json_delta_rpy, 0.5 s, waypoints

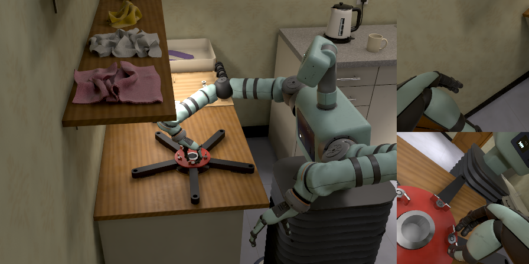R 497 -213 70, 0 0 -100, -90 43 0, 25, tips 13 20 104, 20 57 105, 5 58 105. L 360 470 311, 0 0 -100, -98 -18 0, 81, tips 13 10 103, 18 -89 104, 3 -90 105. Base. Camera 630 1224 1123, -9 -84 -54, -99 11 0

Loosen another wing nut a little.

{"right": {"position": {"x": -0.1, "y": 0.1, "z": -9.3}, "rotation": {"roll": -0.2, "pitch": 0.0, "yaw": 10.9}, "grip": 0.13, "thumb": {"thumb_x": 0.5, "thumb_y": 10.0, "thumb_z": -2.4}, "index": {"index_x": -1.1, "index_y": -6.5, "index_z": -1.7}, "middle": {"middle_x": -0.1, "middle_y": -5.4, "middle_z": -1.8}}, "left": {"position": {"x": -0.1, "y": -0.3, "z": 0.2}, "rotation": {"roll": -0.4, "pitch": -0.3, "yaw": -0.4}, "thumb": {"thumb_x": 0.0, "thumb_y": -0.1, "thumb_z": 0.0}, "index": {"index_x": 0.0, "index_y": 0.1, "index_z": 0.0}, "middle": {"middle_x": 0.0, "middle_y": 0.1, "middle_z": 0.0}}, "base": {"forward": 0.2, "left": 0.8, "turn_left": 0.0}}
